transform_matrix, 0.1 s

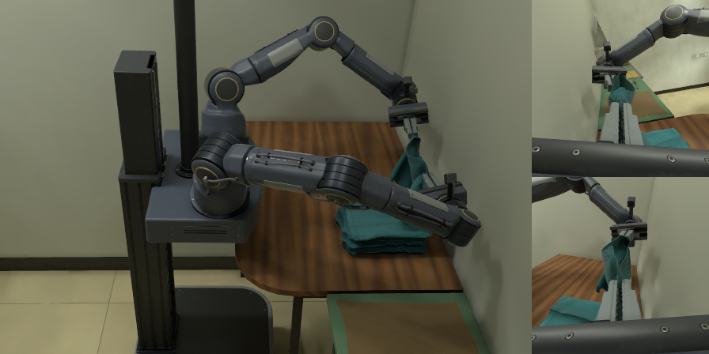R 608 -166 260, -8 99 -7, 97 9 22, 4. L 599 11 292, -8 -99 -8, -97 10 -22, 4. Base. Camera 118 -1476 1163, 4 82 -57, 100 -3 3
right matrix: -0.225 0.971 -0.080 0.608 0.053 0.094 0.994 -0.166 0.973 0.219 -0.072 0.260; gripper: 0.004
left matrix: -0.227 -0.971 -0.080 0.599 -0.056 0.095 -0.994 0.011 0.972 -0.221 -0.076 0.292; gripper: 0.004
base: 0.000 0.000 0.000

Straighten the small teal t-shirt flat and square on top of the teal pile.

right matrix: -0.172 0.985 0.012 0.616 0.103 0.006 0.995 -0.162 0.980 0.172 -0.102 0.261; gripper: 0.006
left matrix: -0.168 -0.986 0.010 0.609 -0.113 0.009 -0.994 0.006 0.979 -0.169 -0.112 0.292; gripper: 0.000
